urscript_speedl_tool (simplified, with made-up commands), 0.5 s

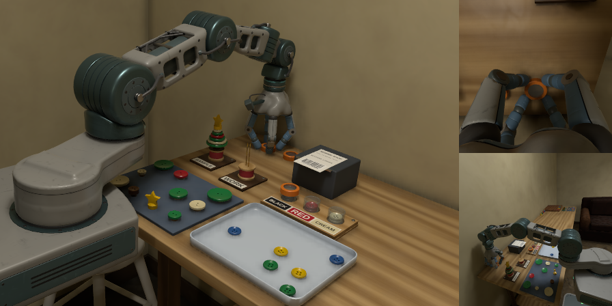R 144 541 1323, 0 100 0, 0 0 100, 41, tips 0 -29 158, 29 0 158, 0 32 158, -30 0 158. Base. Camera 560, 3 40 92, 100 -6 0

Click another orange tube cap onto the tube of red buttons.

speedl(in_tool([0.000, 0.000, 0.000, 0.00, 0.00, 0.00]), a=5)
rq_move(223)
set_thumb([0.000, 0.055, -0.031])
set_index([-0.073, 0.000, -0.051])
set_middle([0.000, -0.079, -0.051])
set_ring([0.078, 0.000, -0.050])
set_base([0.000, 0.000, 0.000])
